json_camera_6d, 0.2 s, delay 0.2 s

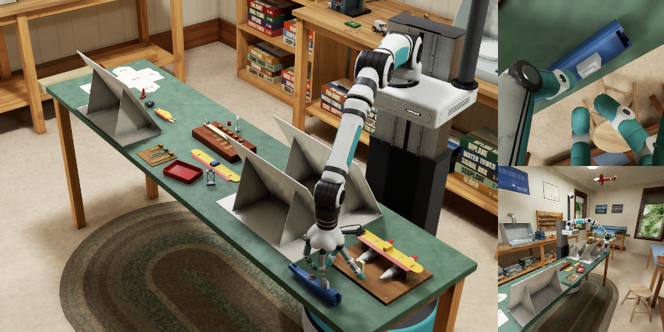R 214 286 1965, 0 84 54, -76 35 -54, 26, tips 0 -21 146, 112 -36 130, 12 17 146, -13 17 146, -113 -36 129. Base. Camera 1395, 0 -85 -53
{"arm": {"position": [0.214, 0.286, 1.965], "rotation": [0.649, 0.410, -0.641, -0.761, 0.353, -0.544], "gripper": 0.026, "thumb": [0.000, -0.021, 0.146], "index": [0.112, -0.036, 0.130], "middle": [0.012, 0.017, 0.146], "ring": [-0.013, 0.017, 0.146], "little": [-0.113, -0.036, 0.129]}, "base": [0.000, 0.000, 0.000]}

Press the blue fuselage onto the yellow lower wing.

{"arm": {"position": [0.216, 0.290, 1.967], "rotation": [0.649, 0.405, -0.644, -0.760, 0.348, -0.548], "gripper": 0.026, "thumb": [0.000, -0.021, 0.146], "index": [0.114, -0.037, 0.128], "middle": [0.013, 0.017, 0.146], "ring": [-0.013, 0.017, 0.146], "little": [-0.112, -0.037, 0.129]}, "base": [0.000, 0.000, 0.000]}
